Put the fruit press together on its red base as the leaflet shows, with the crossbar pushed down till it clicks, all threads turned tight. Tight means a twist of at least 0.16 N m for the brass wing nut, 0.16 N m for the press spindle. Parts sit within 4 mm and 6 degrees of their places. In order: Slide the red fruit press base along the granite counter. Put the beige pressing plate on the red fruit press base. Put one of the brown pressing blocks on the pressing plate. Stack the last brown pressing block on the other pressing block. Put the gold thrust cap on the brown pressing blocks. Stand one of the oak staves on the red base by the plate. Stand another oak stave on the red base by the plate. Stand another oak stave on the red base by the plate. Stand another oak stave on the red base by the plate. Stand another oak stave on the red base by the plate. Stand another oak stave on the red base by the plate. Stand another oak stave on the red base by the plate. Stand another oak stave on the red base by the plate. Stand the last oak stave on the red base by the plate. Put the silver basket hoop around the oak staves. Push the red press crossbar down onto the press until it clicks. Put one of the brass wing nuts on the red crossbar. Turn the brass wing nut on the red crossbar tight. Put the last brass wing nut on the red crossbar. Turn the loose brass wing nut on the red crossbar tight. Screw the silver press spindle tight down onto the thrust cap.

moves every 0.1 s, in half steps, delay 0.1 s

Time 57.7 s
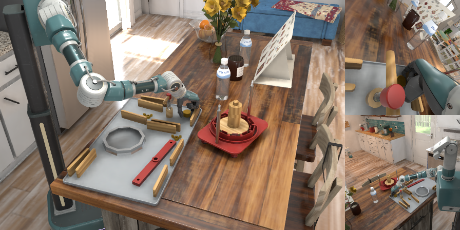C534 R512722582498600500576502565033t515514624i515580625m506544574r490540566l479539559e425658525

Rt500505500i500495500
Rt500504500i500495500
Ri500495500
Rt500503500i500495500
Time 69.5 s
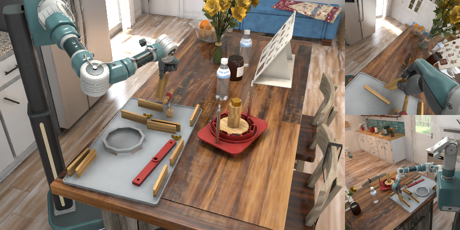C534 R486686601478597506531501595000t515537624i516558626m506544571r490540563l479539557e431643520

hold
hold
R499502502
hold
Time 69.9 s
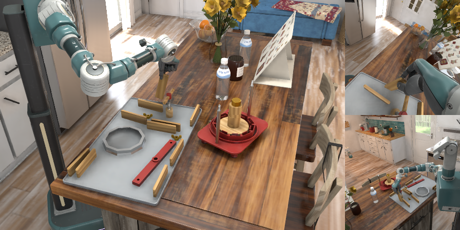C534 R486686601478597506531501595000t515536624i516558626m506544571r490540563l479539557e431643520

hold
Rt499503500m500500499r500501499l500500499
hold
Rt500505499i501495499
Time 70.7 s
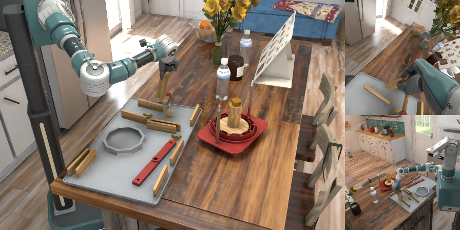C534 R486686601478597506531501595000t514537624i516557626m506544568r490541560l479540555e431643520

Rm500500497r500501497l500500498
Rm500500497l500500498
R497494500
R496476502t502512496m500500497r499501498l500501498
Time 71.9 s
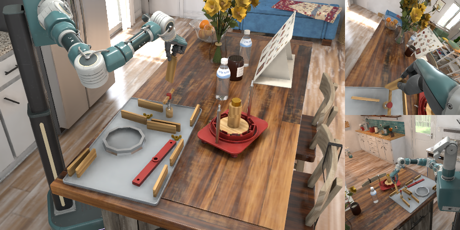C534 R500660592486598513575501567000t514537624i516557626m506544563r490542556l478541551e430631515

R559498462495568494500
R559504462494568495500
R558510464495568496500
R559514462494568498500e526516522
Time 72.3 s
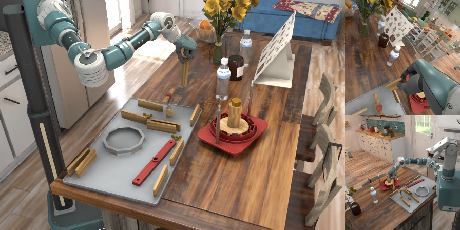C534 R514661584497599514598500521000t514537624i516557626m506544563r490542556l478541551e432632517

R559516462493568500500
R561518463493570500500
R561522463493570500500
R561524463492568501500
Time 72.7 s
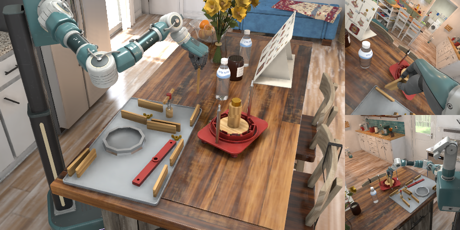C534 R528665575503600509595500470000t514537624i516557626m506544563r490542556l478541551e440638526

R559526462493568502500
R561530463493570502500
R561534463494568505500
R557536465494564505500
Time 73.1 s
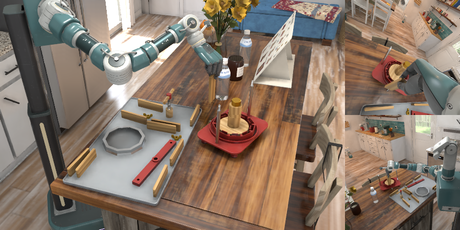C534 R541671566503600504568500427000t514537624i516557626m506544563r490542556l478541551e452642541

R550536468495558504500
R534532478495542504500
R520528487498528503500
R506516495
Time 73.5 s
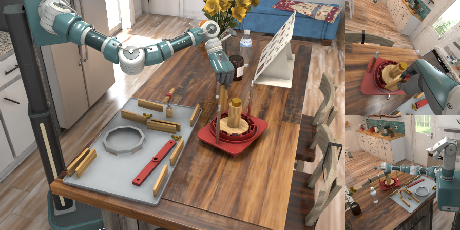C534 R550678561501600500541500409000t514537624i516557626m506544563r490542556l478541551e460640556

hold
R494500501498500499500
hold
hold
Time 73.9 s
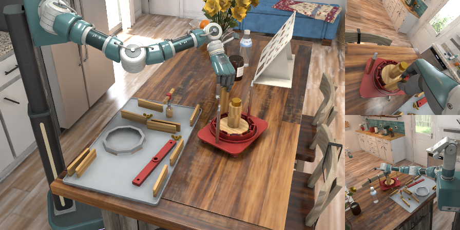C534 R550679560501600500539499408000t514537624i516557626m506544563r490542556l478541551e460641556

R496498505496498502500
R496500505495496504500
R496502502495496504500t503512496m500501500r500501500
R494502501495496504500
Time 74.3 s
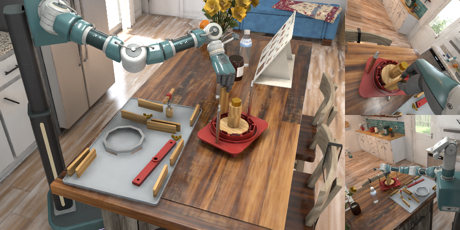C534 R550680560499600497541497409000t514537624i516557626m506545563r490542556l478541551e461640557

R496504502
R496508502
R496510502
R496508502e502496501
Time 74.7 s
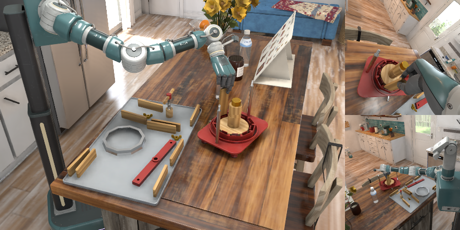C534 R550682560498600495542497409000t515537624i516557626m507545563r490543556l478541551e460641558

R496508502
R496506502
R496510502
R496508502
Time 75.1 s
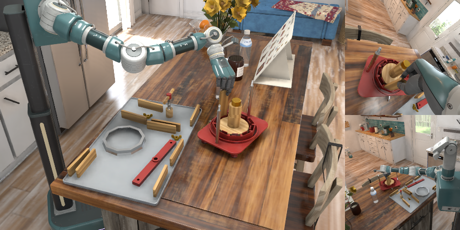C534 R550684560498600495542497409000t515537624i516557626m507545563r490543556l478541551e460641558

R496508502
R496508502
R497510500
R497508500
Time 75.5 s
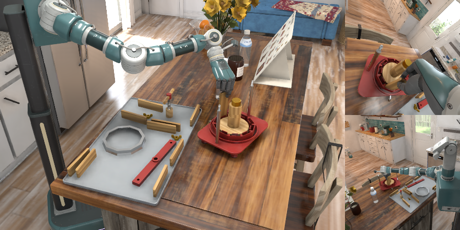C534 R550686560498600495542497409000t515537624i516557626m507545563r490543556l478541551e460642558

R496508502
R496508502
hold
hold
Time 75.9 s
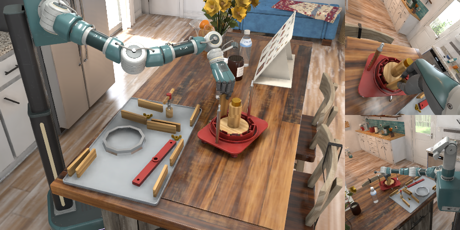C534 R550688560498600495542497409000t515537624i516557626m507545563r490543556l478541551e460642558

Rt502509498i502490497
R496498502t500503499i500497499
Rt500499500i500501500
R496494502t500499500
R494476501t500498500i500502500
R490456503498496499500t500498500i499502500
R473444512497478500500t500494500i499506500m500499502r500499501l500499501
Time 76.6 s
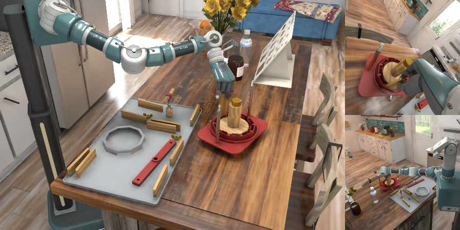C534 R550685560498600495543497410003t514535625i516559626m507545563r490543556l478541551e460641557

R450446522498456503500t500494500i499506500m500501504r500500503l501498503
R433464529498442506500m500500505r500499504l500498505
R425482533495436506500m500497505r500499503l500499503e450500417
R423496535492434507500t501499500m500498506r500497504l500500502e447494422
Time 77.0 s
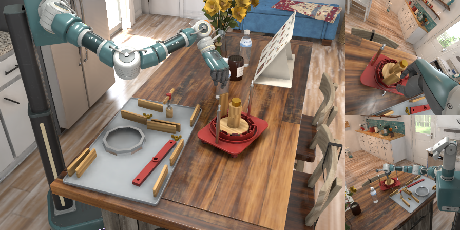C534 R540676565498600493570496429011t514529625i515565626m507545567r490542560l478539555e451642540

R424504537494432508500m500500504r500498504l501500502e446492429
R424508537495432506500m500501504e446484432
R425510536494434505500r500500502
R423514535493434502500r500500502l500500502
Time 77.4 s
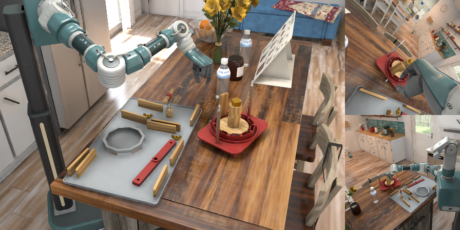C534 R524676572499599487596497472011t515529625i515566626m507544573r490540564l479539557e440639526

R422516536493432502500r500500502
R422520536493432502500l500500502
R423522535493432502500m499500501
R423526535493432500500
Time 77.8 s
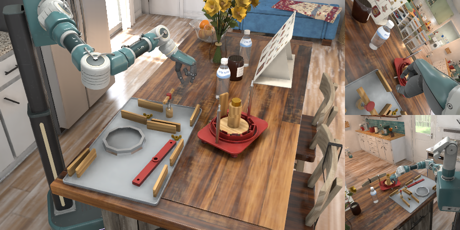C534 R508680579506598482598498521011t515529625i515566626m507544574r490540566l478539559e429632515

R423530535494434498500
R422534533494434498500
R423540532494432498500
R425554533495434496500
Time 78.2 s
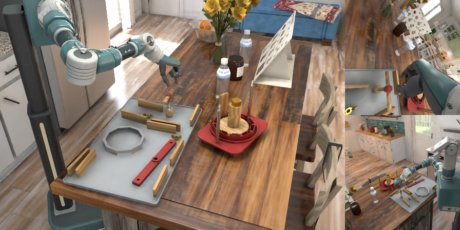C534 R493687585516597482575500566011t515529625i515566626m506544574r490540566l478539559e422624509

R430566529496438495500
R453584519497458498500
R478592509498482499500
R494578505500494500500
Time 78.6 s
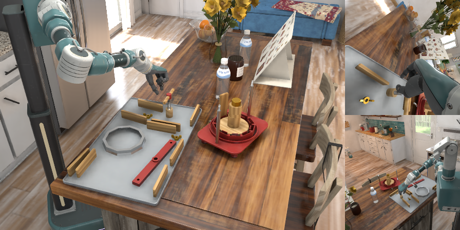C534 R481703590524596486546501589011t515529625i515566626m506544574r490540566l478539559e421628509

R496552502
R496524502
hold
hold
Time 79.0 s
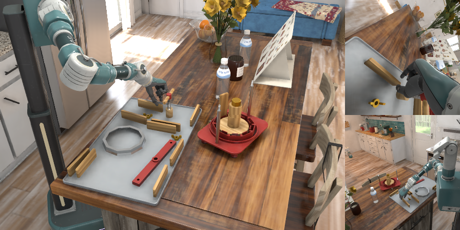C534 R481713591525596487545501589011t515529625i515566626m506544574r490540566l478539559e421632510

hold
hold
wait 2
R500498500
hold
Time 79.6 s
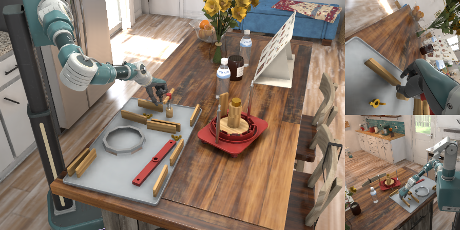C534 R481712591525596487545501589011t515529625i515566626m506544574r490540566l478539559e421632510

R497498500
hold
hold
R496510502500500503500
R496520502501500506500
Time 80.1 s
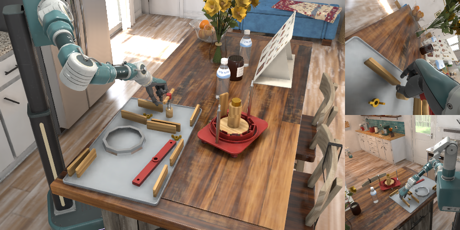C534 R481713590524596487545501589011t515529625i515566626m506544574r490540566l478539559e421632511

R498526503
R498526503
R497522500
R497514500
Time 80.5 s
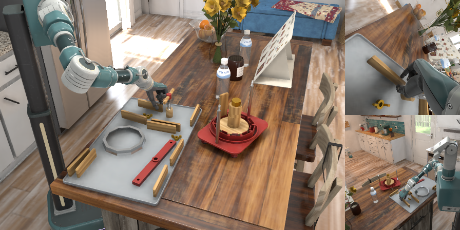C534 R481719590522597487545502589011t515529625i515566626m506544574r490540566l478539559e422635512

hold
hold
hold
Rt500506500i501492500
hold
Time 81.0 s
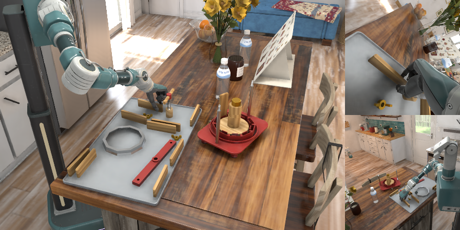C534 R481720590522597487545502589010t515529625i515565626m506544574r490540566l478539559e422636512

Ri501492500
Rt500505499i501492499
Rt500505500i501493499
Rt500501500i501497499
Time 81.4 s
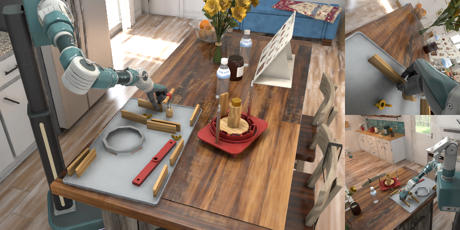C534 R481720590522597487545502589001t515534625i516556626m506544574r490540566l478539559e422636512

R496500502t500503499i501496498m500500498r500501499l501500499
Rr500501498
R496492502i500496499m501500497l500500498
R497476500r500500498
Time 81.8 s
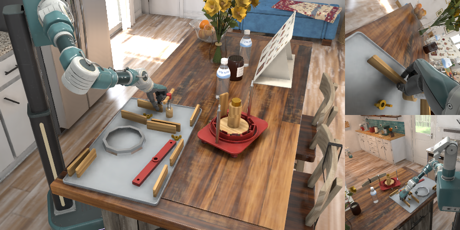C534 R481719590522597487545502589001t515534625i516556626m506544572r490541564l479539558e422635512

R499458502502500504500
R500442500506500509500
R501432498508500516500
R502424497510500523500
